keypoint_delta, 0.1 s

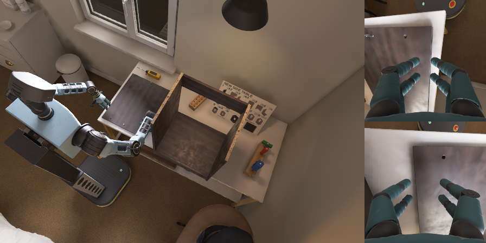R -124 1652 677, -15 98 8, -89 -17 43, 55, tips 19 -35 131, 19 36 131, -19 36 130, -19 -36 131. L -448 1651 833, 30 94 -16, -84 34 41, 20, tips 19 18 131, 19 -18 131, -19 -18 131, -19 18 131. Base. Camera 2448, 7 91 40, 100 -8 0

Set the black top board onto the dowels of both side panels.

R500500500504501498496499502t500500500i500500500m500500500r500500500 L500503499497501504505498500i500500500m500500500r500500500 B500500500
